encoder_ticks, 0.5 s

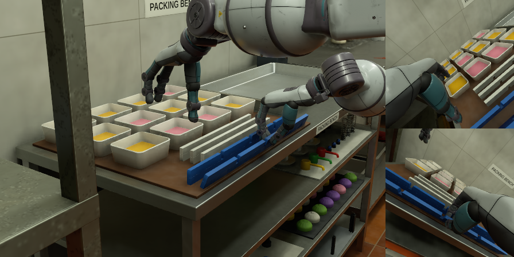R joints 44 -1 -74 105 -17 -102 69, 507 272 45, 26 -1 -97, 97 0 26, 5, tips 21 47 152, 29 72 154, 5 72 154. L joints 31 87 -30 107 75 -39 12, 622 535 178, 13 -1 -99, -97 19 -13, 111, tips 21 8 153, 30 -123 155, 5 -124 154. Torso joints 559. Base. Camera -26 1367 479, 55 -77 -32, -81 -58 0
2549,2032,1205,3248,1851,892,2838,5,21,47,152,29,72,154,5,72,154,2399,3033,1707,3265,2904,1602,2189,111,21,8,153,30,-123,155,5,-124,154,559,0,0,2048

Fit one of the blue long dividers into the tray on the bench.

2607,2040,1212,3315,1909,817,2835,0,23,65,146,29,58,149,6,64,151,2399,3034,1707,3266,2903,1602,2190,111,21,8,153,30,-123,155,5,-124,154,559,0,0,2048
